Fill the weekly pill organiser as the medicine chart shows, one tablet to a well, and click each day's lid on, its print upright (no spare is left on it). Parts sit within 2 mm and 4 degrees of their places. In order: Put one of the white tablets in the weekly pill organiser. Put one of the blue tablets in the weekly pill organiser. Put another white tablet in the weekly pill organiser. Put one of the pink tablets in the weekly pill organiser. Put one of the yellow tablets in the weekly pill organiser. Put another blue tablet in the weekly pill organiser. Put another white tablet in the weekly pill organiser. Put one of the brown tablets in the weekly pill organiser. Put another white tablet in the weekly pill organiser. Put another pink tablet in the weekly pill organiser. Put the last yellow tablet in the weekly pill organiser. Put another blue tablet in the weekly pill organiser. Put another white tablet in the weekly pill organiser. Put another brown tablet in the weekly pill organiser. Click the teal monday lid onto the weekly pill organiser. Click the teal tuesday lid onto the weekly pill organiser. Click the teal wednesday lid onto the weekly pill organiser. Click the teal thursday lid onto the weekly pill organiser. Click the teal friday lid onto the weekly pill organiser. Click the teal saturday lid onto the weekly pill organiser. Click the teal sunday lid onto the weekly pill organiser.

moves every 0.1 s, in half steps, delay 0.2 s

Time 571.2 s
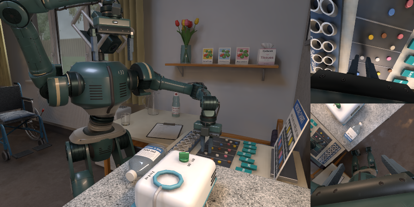C512 R463502423500600500417500443110e390463419 L554600455501600498586498449021e557547532

hold
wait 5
L500498500500500500479
hold
hold
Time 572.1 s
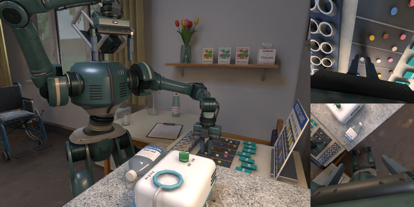C512 R463502423500600500417500444110e390464419 L554601455501600498586498449021e557547532

hold
L500496500
L501480502
L501462508
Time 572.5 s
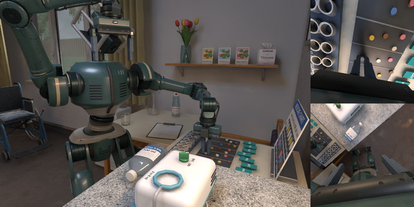C512 R463502423500600500417500444110e390464419 L554601455501600498586498449012e557547532

L498460527
L497468551
L496482573
L497494590
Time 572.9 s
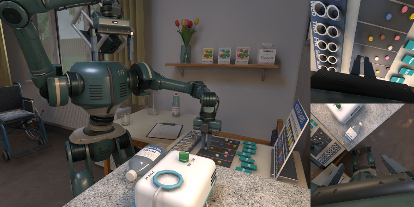C512 R463502422500600500417500444110e390464419 L553595458501600498586498449012e558545535

L495498597
L493498598
L494502594
L495508587
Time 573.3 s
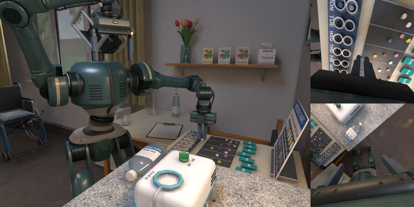C512 R463502423500600500417500443110e390464419 L552593479501600497586498449012e552534558

L497510566
L498510542
L498514520
L500514506
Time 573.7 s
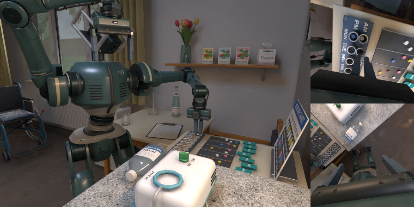C512 R463502423500600500417500444110e390464419 L552594494501600498586498449012e546526569

L500508500
hold
hold
hold
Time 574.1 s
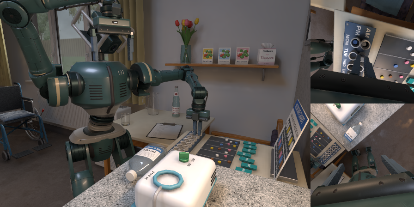C512 R463502423500600500417500444110e390464419 L551597496501600498586498449012e545525571

hold
L500500500500500500510
L500500500500500500509
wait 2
L502496499
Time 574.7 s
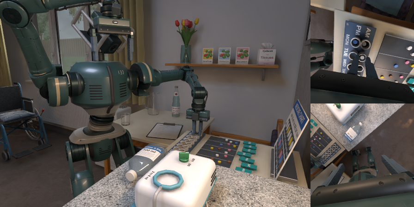C512 R463502423500600500417500444110e390464419 L551597496501600498586498449021e545525571

L503488497
L514482486
L528484469
L546492448
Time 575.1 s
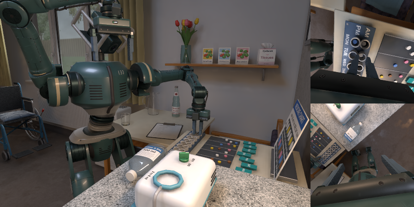C512 R463502423500600500417500443110e390464419 L552595496501600498586498449021e546525570

L563498432
L570502423
L573502420e533540419
L572506422e527534415
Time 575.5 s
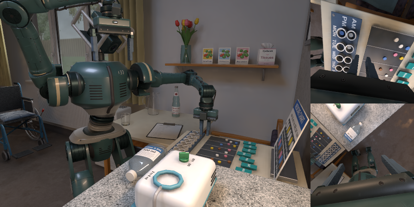C512 R463502423500600500417500444110e390464419 L561593486500600498586498449021e551532562

L570514425
L557524439
L541524457
L525522477
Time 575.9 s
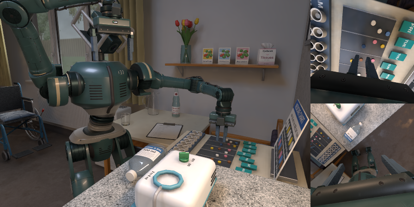C512 R463502423500600500417500443110e390463419 L578595467500600498586499449021e557542540

L510522492
L502520499
L500514500
L500508500
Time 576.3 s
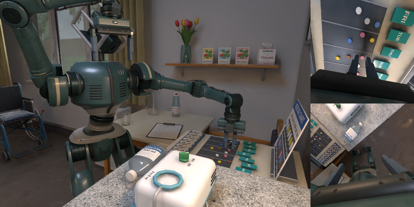C512 R463502423500600500417500443110e390463419 L582600463500600498586498449021e557544536

hold
hold
hold
hold
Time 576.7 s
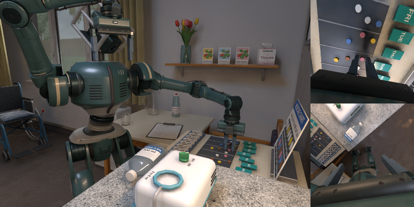C512 R463502423500600500417500444110e390463419 L582601463501600498586498449021e557545536

hold
L500500500500500500479
hold
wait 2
L500488500
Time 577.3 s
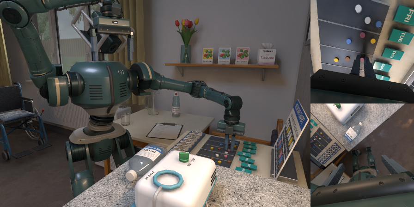C512 R463502423500600500417500444110e390463419 L582601463501600498586498449012e557545536

L498470501
L489460511
L472462527
L456474545
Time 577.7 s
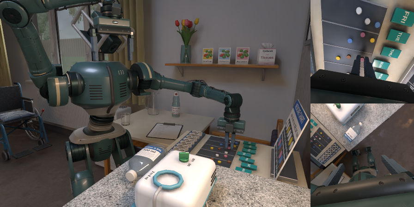C512 R463502423500600500417500444110e390463419 L581596464501600498586498449012e558543537

L440490560
L435498566
L432498570
L430498571
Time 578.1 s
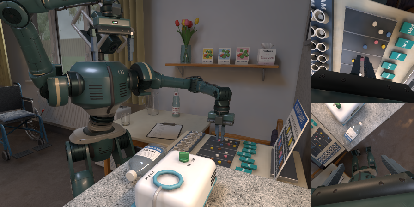C512 R463502423500600500417500443110e390463419 L569593476501600498586497449012e555538551

L430498571
L434502569
L435506566
L445508556
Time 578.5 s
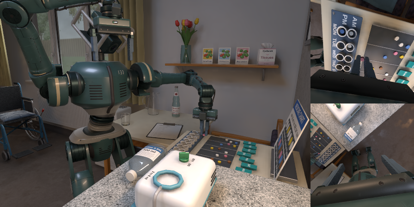C512 R463502423500600500417500444110e390463419 L556593489501600498586498449012e550531563

L462510538
L479512522
L493514509
L499512503
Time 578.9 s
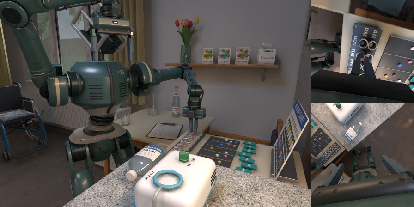C512 R463502423500600500417500444110e390463419 L546595500501600498586498449012e542521574

L499506498498500501500
hold
L500500500500500500500
hold
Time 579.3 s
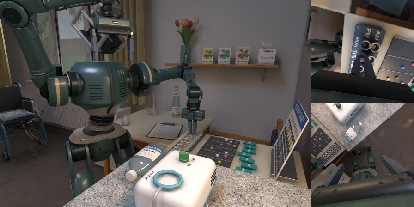C512 R463502423500600500417500443110e390463419 L545597500500600497586498450012e542521574

hold
L502500499500500500510
L500500500500500500509
hold
hold
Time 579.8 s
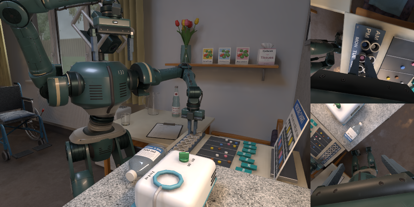C512 R463502423500600500417500444110e390463419 L546597500500600497586498449021e542521574

L502494499
L504486498
L508482488
L517484469
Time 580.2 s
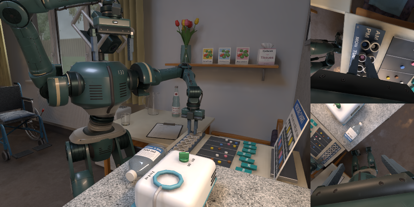C512 R463502423500600500417500444110e390463419 L546596500500600497586498449021e542521574

L527490450
L536498435
L543502426
L544502423502500499500
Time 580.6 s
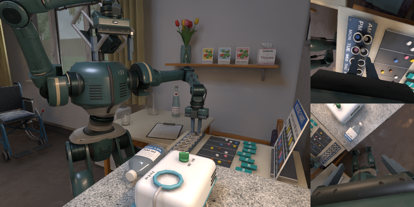C512 R463502423500600500417500444110e390463419 L550593492500600497586498449021e546525570

L542506424e532544426
L539516427
L534520440
L522524460
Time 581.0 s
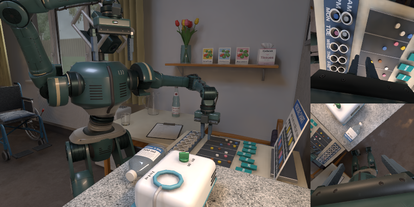C512 R463502423500600500417500444110e390464419 L560594474500600498586499449021e555539550

L512522478
L505522491
L502520499
L500514500
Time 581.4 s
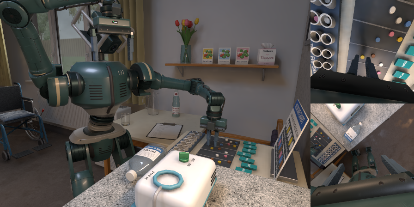C512 R463502423500600500417500443110e390464419 L564599468501600498586499449021e556542544

L500508500
hold
hold
hold
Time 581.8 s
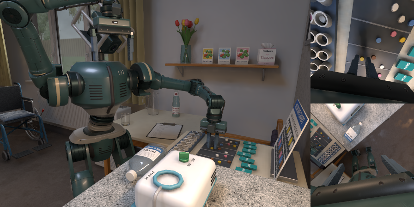C512 R463502423500600500417500444110e390464419 L564601468501600498586498449021e556543544

hold
hold
L500500500500500500479
hold
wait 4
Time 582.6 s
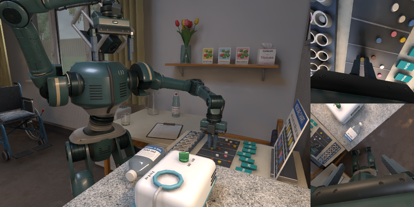C512 R463502423500600500417500444110e390464419 L564601468501600498586498449012e556543544

L498488501
L499468503
L491458510
L478462525
L465474541
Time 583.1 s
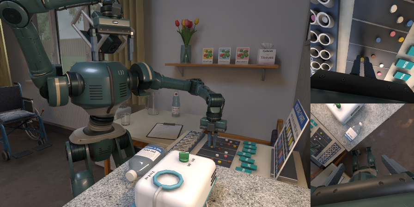C512 R463502423500600500417500444110e390464419 L563597468501600498586498449012e556541545

L453490554
L449500560
L449506560
L456508551
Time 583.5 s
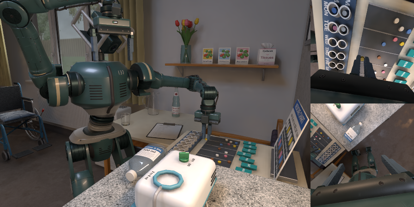C512 R463502423500600500417500444110e390464419 L556593476501600498586498449012e554537553

L469510535
L483512520
L493514509
L498512501
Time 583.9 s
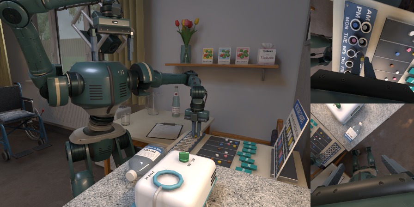C512 R463502423500600500417500444110e390464419 L547595488501600498586498449012e550531564

L502506499
hold
hold
hold
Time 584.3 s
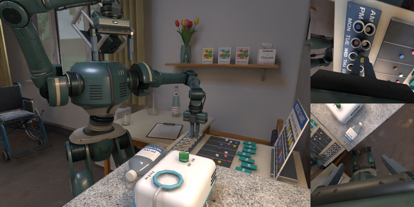C512 R463502423500600500417500444110e390464419 L546597488501600498586499449012e550531564

hold
L500500500500500500510
L500500500500500500509
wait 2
L502496499
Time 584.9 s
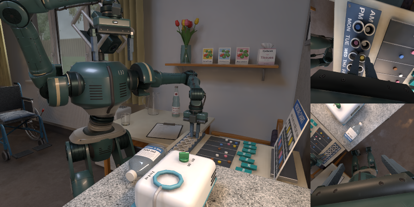C512 R463502423500600500417500444110e390464419 L547597488501600498586499449021e550531564

L504488498
L517482493
L538484486
L563492480
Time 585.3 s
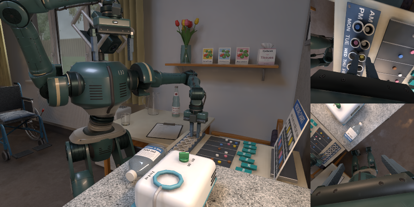C512 R463502423500600500417500444110e390464419 L547595488501600498586499449021e550531563

L584498473
L593504469
L594514471
L581522475
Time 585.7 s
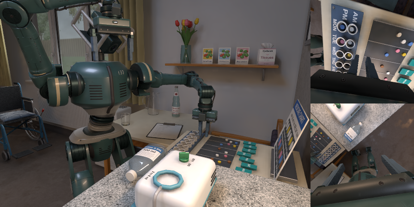C512 R463502423500600500417500444110e390464419 L562593483500600498586499449021e553535557

L556524483
L530522489e506504482
L512522497
L503518501
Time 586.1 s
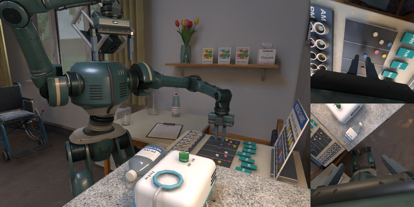C512 R463502423500600500417500443110e390464419 L576597478500600498586499449021e555539552

L498514501
L500508500
hold
hold
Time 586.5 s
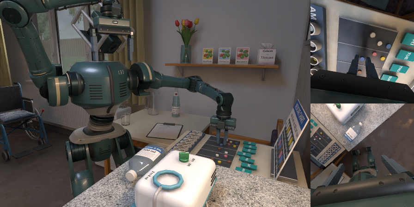C512 R463502423500600500417500444110e390463419 L578601478501600498586499449021e555539551

hold
hold
hold
L500500500500500500479
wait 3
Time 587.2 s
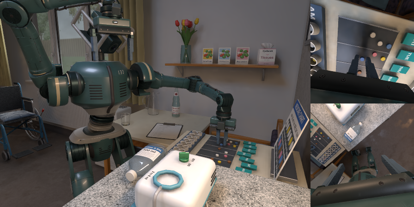C512 R463502423500600500417500444110e390463419 L578601478501600498586498449018e555539551

L498488501
L496468500
L486458504
L468464511
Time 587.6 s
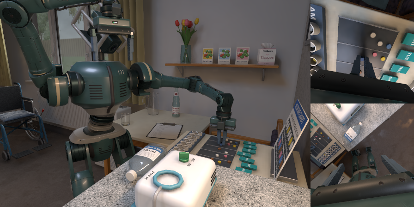C512 R463502423500600500417500444110e390463419 L577599478501600498586499449012e555538551

L443476520
L425490527
L415498531
L414500532
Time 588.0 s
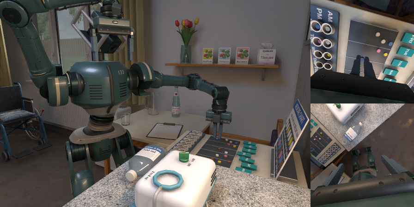C512 R463502423500600500417500444110e390463419 L571593480501600498586498449012e554536555

L414502532
L417506530
L431508527
L451510518
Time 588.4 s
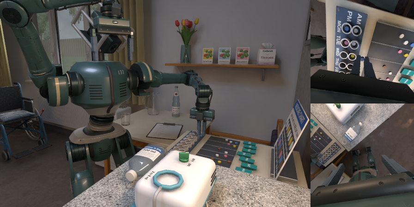C512 R463502423500600500417500444110e390463419 L550593488501600498586498450012e549530565

L473512509
L491514504
L498512501
L500506500
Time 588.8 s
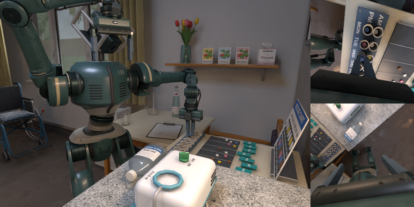C512 R463502423500600500417500444110e390463419 L541595491501600498586498450012e548528567

hold
hold
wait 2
L502500499500500500510
hold
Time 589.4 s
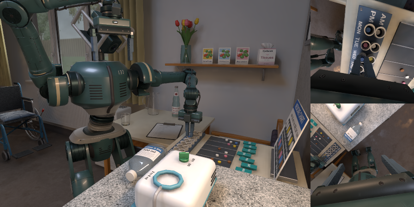C512 R463502423500600500417500443110e390463419 L541597492501600498586499449012e548529566

L500500500
hold
L500494500
L501486497
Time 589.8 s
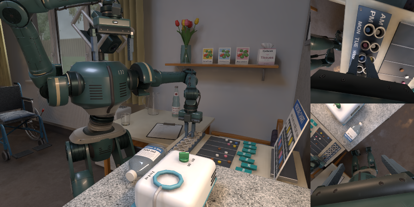C512 R463502423500600500417500444110e390463419 L541597492501600498586499449022e548529566

L507482486
L517484469
L529490449
L539496432
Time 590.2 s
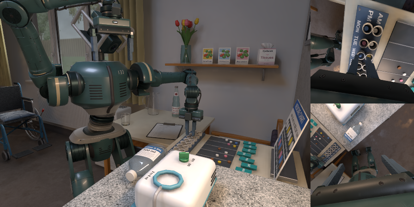C512 R463502423500600500417500444110e390463419 L542594490501600498586499449022e549529566

L544500423
L546502422
L546502424e519528427
L544502423
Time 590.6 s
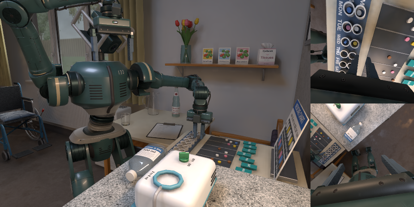C512 R463502423500600500417500444110e390463419 L550593475500600498586499449022e554538553

L544506425
L543516428
L535522440
L523524458
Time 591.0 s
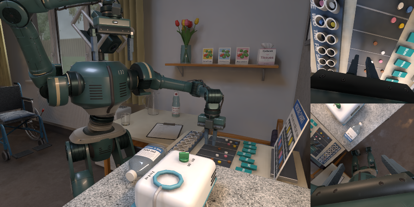C512 R463502423500600500417500443110e390463419 L561594457500600499586499449022e558545533

L514524477
L506524493
L502520499
L500512500
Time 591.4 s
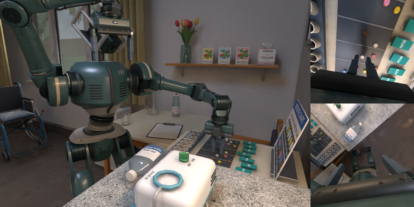C512 R463502423500600500417500443110e390463419 L565598450500600498586499449022e557547527

L500506500
hold
hold
hold
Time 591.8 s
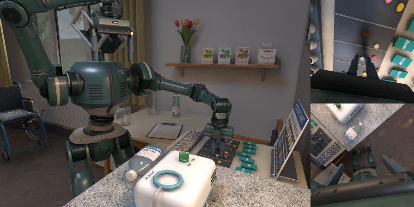C512 R463502423500600500417500444110e390463419 L565601450501600498586498449022e557548527

hold
hold
L500500500500500500478
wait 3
L498490501
